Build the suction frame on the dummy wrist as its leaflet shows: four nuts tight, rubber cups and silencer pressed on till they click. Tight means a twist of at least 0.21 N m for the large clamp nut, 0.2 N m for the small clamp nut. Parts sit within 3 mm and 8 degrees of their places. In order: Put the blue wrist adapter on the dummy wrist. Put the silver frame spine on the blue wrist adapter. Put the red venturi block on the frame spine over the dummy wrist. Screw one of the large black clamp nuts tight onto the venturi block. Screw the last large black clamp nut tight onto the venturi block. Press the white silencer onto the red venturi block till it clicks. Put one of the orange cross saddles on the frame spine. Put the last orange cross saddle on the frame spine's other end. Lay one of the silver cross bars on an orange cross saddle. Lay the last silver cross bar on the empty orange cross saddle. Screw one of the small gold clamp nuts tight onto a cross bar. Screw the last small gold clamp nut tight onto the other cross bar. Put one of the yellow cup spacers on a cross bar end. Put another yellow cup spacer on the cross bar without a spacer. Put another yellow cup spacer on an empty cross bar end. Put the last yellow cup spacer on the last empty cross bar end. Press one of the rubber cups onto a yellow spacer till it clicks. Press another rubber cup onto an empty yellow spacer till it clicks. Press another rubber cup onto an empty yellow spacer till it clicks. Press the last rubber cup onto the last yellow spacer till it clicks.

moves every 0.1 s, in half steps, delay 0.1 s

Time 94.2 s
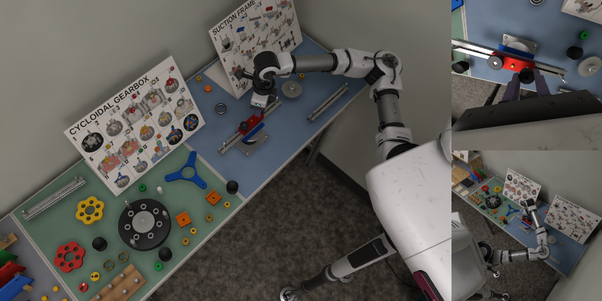C563 R533768429500600500530500595028e621722435

R500506502
R500508502
R500510500
R500512500
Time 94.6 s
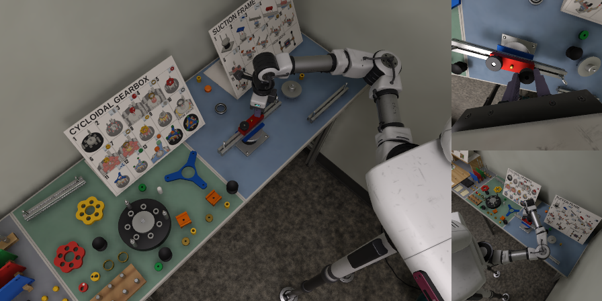C563 R533769429501600501530499595028e621723435

R500514500
R500514500
R500514500
R500512500
